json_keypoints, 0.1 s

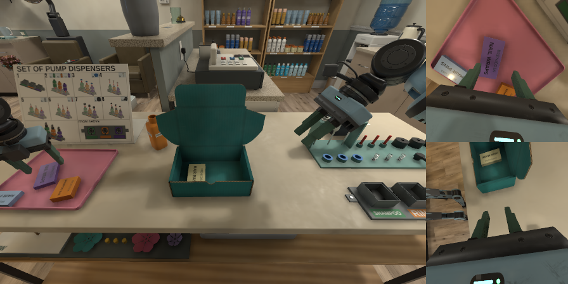R 577 -233 969, -1 58 -82, 100 2 0, 34. L 576 507 861, 16 8 -98, 49 -87 1, 67. Base. Camera 230 0 1222, 78 0 -62, 0 -100 0
{"right": {"points": [578.5, -302.3, 1066.9, 550.0, -233.3, 969.2, 604.2, -232.4, 969.0]}, "left": {"points": [556.5, 497.1, 978.7, 596.8, 468.9, 860.9, 554.4, 545.3, 860.5]}, "base": [0.0, 0.0, 0.000]}

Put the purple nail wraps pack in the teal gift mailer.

{"right": {"points": [578.6, -302.0, 1067.6, 550.4, -233.0, 969.8, 604.1, -232.2, 969.7]}, "left": {"points": [556.7, 516.9, 976.2, 597.6, 489.0, 858.5, 554.3, 564.9, 857.9]}}
